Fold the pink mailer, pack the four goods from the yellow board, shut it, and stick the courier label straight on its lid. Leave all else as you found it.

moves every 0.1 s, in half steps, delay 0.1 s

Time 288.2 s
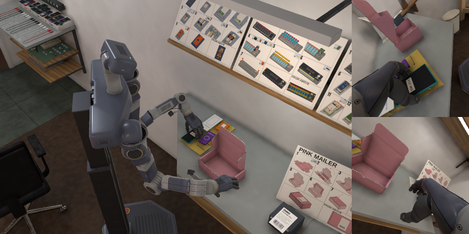C542 R541841497523596516579472555068t515506625i521589625m504590625r488590621l473591608e460841510 L507877624500600500432500573062t516491624i521413625m504413625r488413622l472418609e428843609

Rt500502500i500496500r500497500l500497501 L497494499
Rt500502500i500498500m500499500 L497466499
Rt500499500i500498500m500497500r500497500 L498436496500498500500
Rt500503500m500499500r500496500l500496500 L494416478500490500500
Rt500510499i500494500m500497500r500494500l500494500 L489414452500478500500
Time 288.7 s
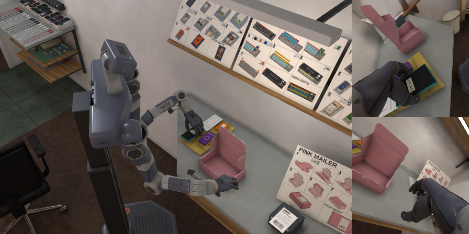C542 R541841498523596516579472555060t515510625i521585626m504586625r488587621l473588609e460841510 L507868623500600500431500572062t516491624i521413625m504413625r488413622l472418609e429843610

Rt500502500i500496500m500495500l500497500 L481444421500464500500
Rt500500499i500498500m500497500r500494500l500495500 L473478395500452500500
Rt500507499i500494499m500495499 L471494386500446500500t499478498
Rt500503500i500495500m500495500r500495500 L476496386500446500500
Rt500504500i500495500m500495500r500496500l500497500 L491496390497446499500
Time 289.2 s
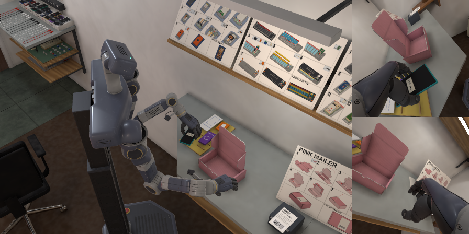C542 R541841497523596516579472555046t515518624i521577625m504580625r488578621l473580610e460841510 L501858598499600501408499539063t515491624i521414625m504413625r488413622l472418609e409841605

Rt500503500i500496500m500495500r500495500l500497500 L508496395497444499500
Ri500496500m500495500r500496500 L532498399500444500500
Rt500503500i500495500m500495500r500495500l500497500 L555498404500444500500
Rt500503500i500496500m500495500r500496500l500497500 L571498412499442498500
Rt500503500i500495500m500495500r500495500l500495500 L579496419499444498500
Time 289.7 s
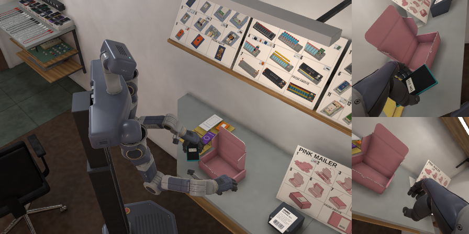C542 R541841498523596515579472555034t515522624i521571625m504572625r488571621l473576610e460841510 L510858569499600500401499487063t515491625i521414625m504413625r488413622l472418609e436842611

Rt500503500i500495500m500495500r500495500l500497500 L587496431499446498500
Rt500503500i500495500m500495500r500496500l500494500 L597498448497450499500t501477497
Rt500503500i500495500m500495500r500496500 L606500473497456499500
Rt500506500i500495500m500495500r500496500l500495500 L609502493497462499500
Rt500504500i500496500m500495500r500496500l500494500 L574502503497476499500
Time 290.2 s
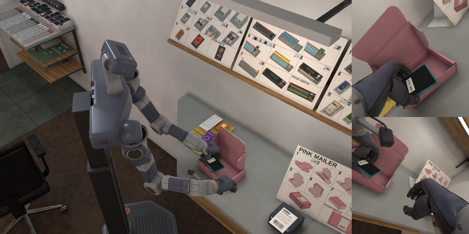C542 R541841497523596516579472555022t515526624i521563625m504564625r488565621l472569610e460841510 L537859555500600501417500443062t515491625i521414625m504413625r488413622l472418609e469828597

Rt500504500m500496500r500496500l500494500 L527500505
Rt500504500 L500498504499498498500
hold
Rt500502499i500498499m500499499 L497498503
Rt499501500i500499500m499500500
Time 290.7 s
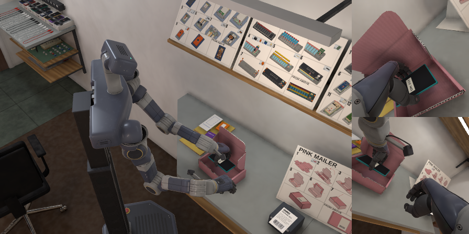C542 R541841497523596516579472555012t516533624i521560625m504560625r488560621l472562610e460841510 L544859556500600500422500437062t515491625i521414625m504413625r488413622l472418609e471826596

Rt500504499i500498499m500499499
Rt501511497i500495498m500497499
Rt502517494i500491497m501495498
Ri500493498m500496499
Rt499491503i500505502m500503501
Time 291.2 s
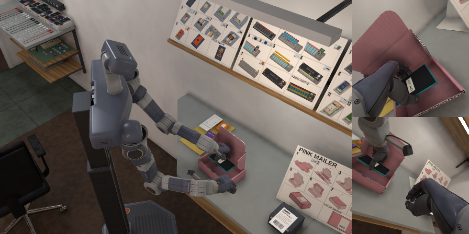C542 R541841497523596516579472555000t516544621i521554623m504556623r488560621l472562610e460841510 L544859556500600500422500437062t515491625i521414625m504413625r488413622l472418609e471826596

Ri500505502
Rm500504502 L498498501t502478497i499512499m501507499
R496496502
hold
hold
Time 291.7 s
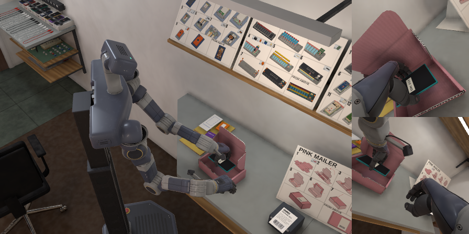C542 R541841497523596516579472555010t515534624i521559626m504560625r488560621l472562610e460841510 L544859556500600500422500437062t516491624i521413625m504413625r488413622l472418609e471826596

hold
L498530501
L500564500
L498578501
L501570502
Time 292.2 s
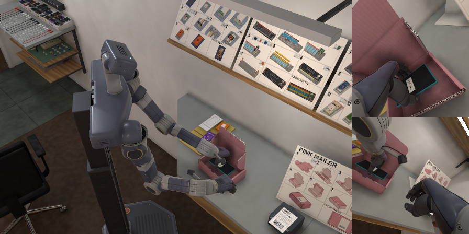C542 R541840497523596516579472555011t515534624i521559626m504560626r488560621l472562610e460841510 L544871556500600500422500437062t516491624i520413625m504413625r488413622l472418609e469828596

L499554503t499478498i500512500
L498534501t499480498i500511500r501502500
L498516501t499484499i500509500m500506500
L496504502t499489500i500506500m500504500r500501500
Lt500496500i500502500m500501500
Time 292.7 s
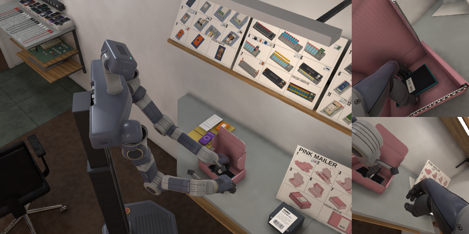C542 R541840497523596516579472555011t515534624i521559626m504560626r488560621l472562610e460841510 L544880556500600500422500437063t515492625i521413625m504413625r488413622l472418609e468829595

Lt501501500i500498500m500499500r499499500l500499500
Lt501502500i500497500m500497500r500497500l500497500
Lt500503500i500496500m500496500r500496500l500495500
Lr500498500l500497500
Lt500506500i500497500m500494500r500497500l500495500
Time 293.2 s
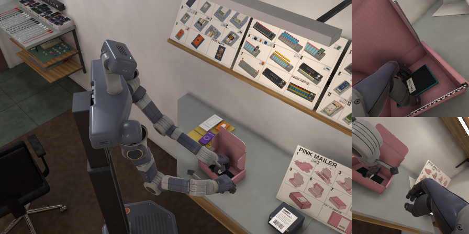C542 R541841497523596516579472555011t515534624i521559626m504560626r488560621l472562610e460841510 L544880556500600500422500437070t516495625i521410625m504410625r488410622l472413609e467829596

Lt500504500m500494500l501495499
hold
Lt499500500m500496500l500496499
L498490501
L498446501
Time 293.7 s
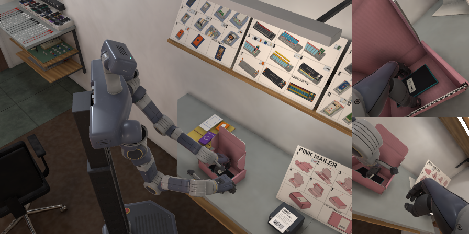C542 R541841497523596516579472555011t515534624i521559626m504560626r488560621l472562610e460841510 L544879556500600500422500437078t515499625i521408625m504404625r488408622l472407608e467829596

L491404500m499500500e517490508
L464400499500510500500
L432422501500522500500m500503500
L403456510500532500500m500504500
L387482524500540500500t500498500i500502500m500504500r500502500l500501500
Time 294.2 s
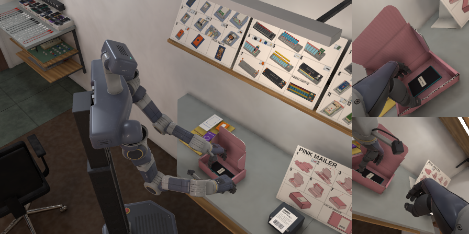C542 R541841497523596516579472555011t515534624i521559626m504560626r488560621l472562610e460841510 L531858556501600500414501449077t515499625i521408625m504406625r488408622l472407608e462833602

L393496550499546503500m500501500
L404500573497550503500t500491500i500506500m500502500
L412500587495554503500t500498500i500502500
L424500593495556503500t500490500i500506500m500505500
L459500596496556502500t500503500i500498500m500502500
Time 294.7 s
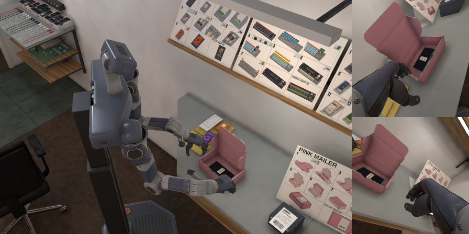C542 R541840498523596516579472555011t515534624i521559626m504559626r488560621l472562610e460841510 L506858575498600496400498496066t515493625i521413625m504409625r488409622l473412609e420842610

L493502598497558499500t500500499i500502500m500502500r500502500l499500500
L530504598497558499500t500500499i500502500r500505500
L560504596496554502500t500492500i500506500m500502500r500503500
L574502593496554502500t500501500i500499500m500503500l500498499
L576502593496554500500t500502500i500499500m500503500r500501500
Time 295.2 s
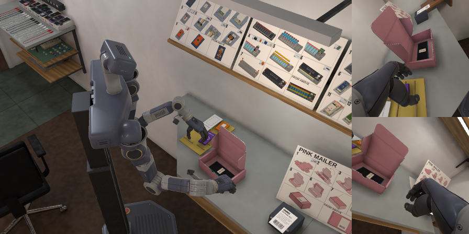C542 R541841497523596516579472555011t515534624i521559626m504559626r488560621l472562610e460841510 L513859599495600494409498542059t515489624i521417625m504412625r488413622l473414610e422843608

L567516582495554498500t500503500
L554536568496554500500l499497499
L530530541497536499500
L509510514499514498500
hold
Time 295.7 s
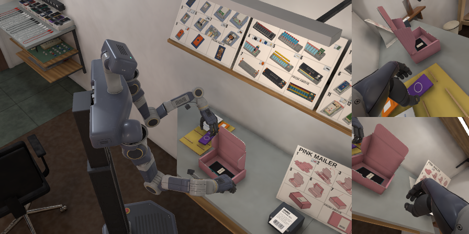C542 R541840498523596515579472555011t515534624i521559626m504559626r488560621l472562610e460841510 L528864617492599493435500576062t515491624i521415625m504414625r488414622l473415610e448838623

hold
L499500498
hold
L499512503500492500500
L497542503500476500500
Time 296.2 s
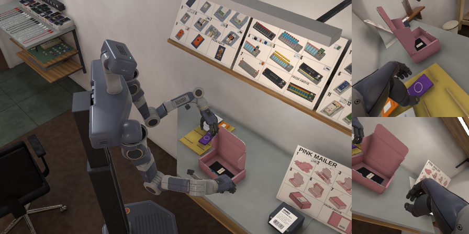C542 R541840498523596516579472555011t515534624i521559626m504559626r488560621l472562610e460841510 L528865617492599493433500574062t515491624i521415625m504414625r488414622l473416610e447838622

L495562504500468500500
L496556502500478500500
L498538501500490500500t500498500i500501500r500503500l499499499
L498518501t500492500i500504500m500502500l499499499
L498504501t500498500i500501500m500501500l499499499
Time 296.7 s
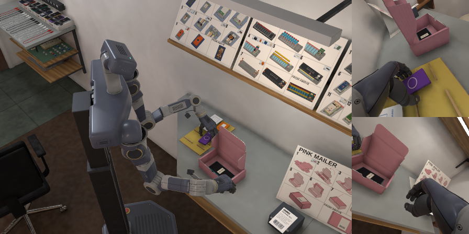C542 R540840497523596516579472555011t515534624i521559626m504559626r488560621l472562610e460841510 L527878617493599491422500562059t515489624i521416625m504415625r488416622l473417611e441841618

Lt500491500i500505500m500503500l499497498
Lt500499500i500503500m500505500r500503500l499496498
Lt500495500i500503500m500502500l499499498
Lt501489499i500507500m500504500r500505500l499502498
Lt501480496i500511499m500505499
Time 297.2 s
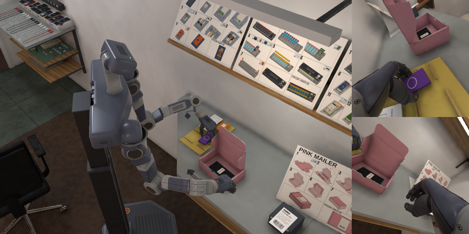C542 R541840497523596516579472555011t515534624i521559626m504559626r488560621l472562610e460841510 L528878617493599491422500562047t515482624i521420625m504419625r488420622l473419610e441841618

Lt501480495i500512498r500505500l500504499
Lt501479495i500513498m500506499r500503499l500504500
L498486501i500514498r500504499l500504500
L498456501
L492428493502496499500r500503500
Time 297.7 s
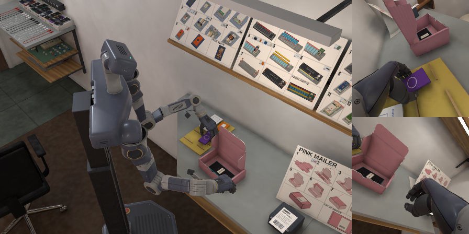C542 R541840498523596516579472555011t515534624i521559626m504559626r488560621l472562610e460841510 L528873617493599491422500562044t516480624i521421625m504421625r487421621l472424609e441840619

L477414475502488499500
L458424453503478501500
L440456428503466501500
L426484413503458501500
L422496408504454500500
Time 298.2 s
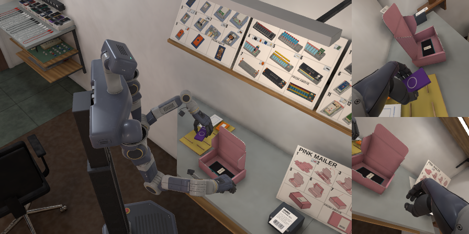C542 R541840497523596516579472555011t515534624i521559626m504559626r488560621l472562610e460841510 L515858602496600493409499540044t516481624i521421625m504421625r487421622l472425609e427843610

L430496407504452500500
L445496400504448500500
L472496396504446500500
L516498398504446500500
L552500403504446500500
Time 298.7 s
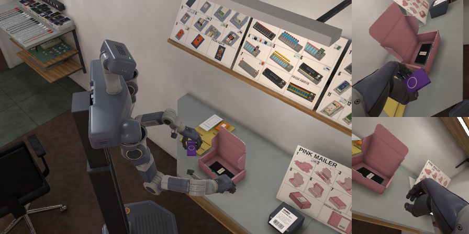C542 R540840497523596516579472555011t515534624i521559626m504559626r488560621l472562610e460841510 L506858574498600496400498493044t516481624i521421625m504421625r487421622l472425609e421842611

L573500411504448500500
L585498423504452498500
L595496438504454498500t499480495
L601498457501456497500
L609502483499460498500
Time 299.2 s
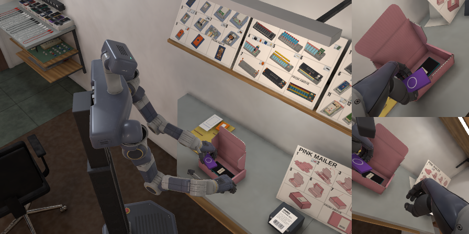C542 R541840497523596516579472555011t515534624i521559626m504559626r488560621l472562610e460841510 L531858555500600501414500449044t515481624i521422625m504421625r487421622l472425609e463832601

L596506502497468499500
L552502507497484499500
hold
hold
hold
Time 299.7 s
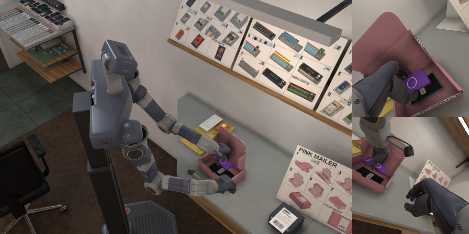C542 R541840497523596516579472555011t515534624i521559626m504559626r488560621l472562610e460841510 L544859555500600500422500437044t515481624i521422625m504421625r487421622l472425609e472826596

hold
hold
L500502504
hold
Lt501480496
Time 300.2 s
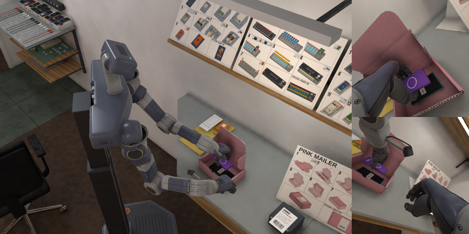C542 R541841497523596516579472555011t515534624i521559626m504559626r488560621l472562610e460841510 L544859555500600500422500437044t515481624i521422625m504421625r487421622l472425609e472826596

hold
hold
L499528503
L499560503
L499570503
L499562503
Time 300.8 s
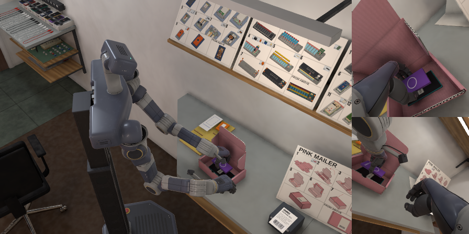C542 R541841497523596516579472555011t515534624i521559626m504559626r488560621l472562610e460841510 L544870556500600500422500437044t515481624i521422625m504421625r487421622l472425609e469828596

L499548503
L498532501t501484497i499509499m501504499
L498514501t500495500i500503500m500501500r500501500
Lt500501500i500499500m500499500r500499500l500499500
L497502503t500502500i500498500m500498500r500497500l500497500
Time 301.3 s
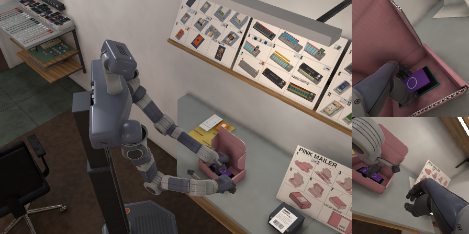C542 R540840497523596516579472555011t515534624i521559626m504559626r488560621l472562610e460841510 L545877556500600500422500437046t515482624i521421626m504420625r487420622l472425609e468828596

Lt500502500i500498500m500498500
Lm500498500
Lt500504500i500496500m500496500r500497500l500496500
Lt500505500i500497500r500499500
Lt500506500i500498500m500499500
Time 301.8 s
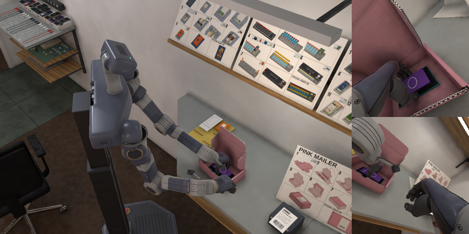C542 R541841497523596516579472555011t515534624i521559626m504559626r488560621l472562610e460841510 L545877556500600500422500437053t515484624i521416626m504416625r487417622l472419609e468828596

Li500501500m500502500
Lt500510500i500499500m500499500r500497500l500494500
Ll501496500
hold
Lt500501500i500499500l500498500
